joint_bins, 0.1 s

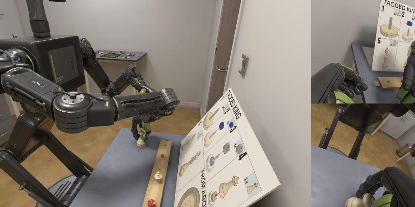R joints 76 20 -83 65 112 -100 -110, 460 -89 34, 0 0 -100, -92 40 0, 24, tips 15 27 125, 24 66 126, 6 67 125, -10 40 66, -22 39 60. L joints 13 25 -18 127 40 -67 60, 448 59 96, 7 -78 -62, -100 -9 0, 42, tips 15 -19 124, 21 -75 125, 4 -75 125, -12 -76 122, -28 -78 109. Torso joints 414. Base. Camera 627 -681 481, -17 89 -43, 98 20 2

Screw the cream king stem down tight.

126 127 128 127 126 129 126 19 128 125 127 128 131 127 128 127 128 128 128 128 128 128 128 128 128 128 128 128 128 128 111 128 128 128 128 128 128 128 128 128 128 128 128 128 128 128 128 128 128 128
